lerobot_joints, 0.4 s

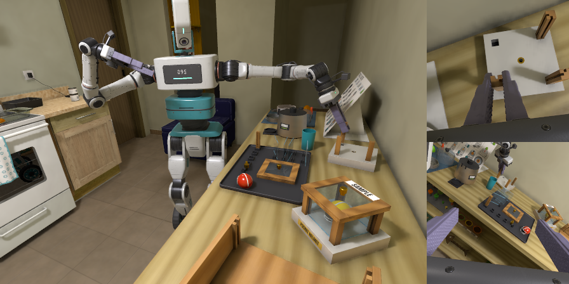R joints 62 45 -17 114 -59 83 -40, 372 -87 371, 0 92 -39, 94 14 33, 128. L joints 113 102 -106 92 -119 78 54, 358 735 105, 23 45 -86, 89 -46 0, 15. Torso joints 374. Base. Camera 1303 362 446, -90 -17 -39, -16 98 -6
{"right_j1.pos": 61.7, "right_j2.pos": 44.9, "right_j3.pos": -17.2, "right_j4.pos": 113.9, "right_j5.pos": -59.0, "right_j6.pos": 83.2, "right_j7.pos": -40.0, "right_grip.pos": 100, "left_j1.pos": 112.5, "left_j2.pos": 102.3, "left_j3.pos": -105.7, "left_j4.pos": 92.2, "left_j5.pos": -119.1, "left_j6.pos": 78.2, "left_j7.pos": 54.2, "left_grip.pos": 12, "t1.pos": 374.3, "forward.pos": 0.0, "left.pos": 0.0, "turn_left.pos": 0.0}

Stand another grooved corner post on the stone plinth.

{"right_j1.pos": 61.7, "right_j2.pos": 44.9, "right_j3.pos": -17.2, "right_j4.pos": 113.8, "right_j5.pos": -59.0, "right_j6.pos": 83.2, "right_j7.pos": -40.1, "right_grip.pos": 100, "left_j1.pos": 115.2, "left_j2.pos": 102.5, "left_j3.pos": -108.2, "left_j4.pos": 92.0, "left_j5.pos": -119.6, "left_j6.pos": 78.1, "left_j7.pos": 54.1, "left_grip.pos": 0, "t1.pos": 374.2, "forward.pos": 0.1, "left.pos": 0.0, "turn_left.pos": 0.0}
